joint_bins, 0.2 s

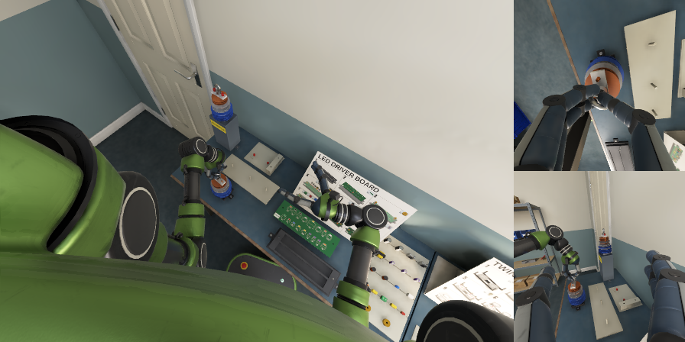R joints 4 -16 110 91 -102 4, 418 -12 398, 53 85 0, 85 -53 0, 126, tips 0 -75 146, 12 74 147, -12 74 147. L joints 24 -5 103 30 -83 118, 431 331 183, -10 7 -99, 77 -62 -12, 0, tips 0 6 144, 12 -8 145, -12 -9 146. Torso joints 839. Camera 92 22 1025, 43 15 -89, 33 -94 0

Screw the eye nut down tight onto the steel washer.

128 128 128 128 128 128 255 128 128 128 128 128 128 128 128 128 130 123 132 128 141 141 32 128 138 129 128 119 129 128 118 129 128
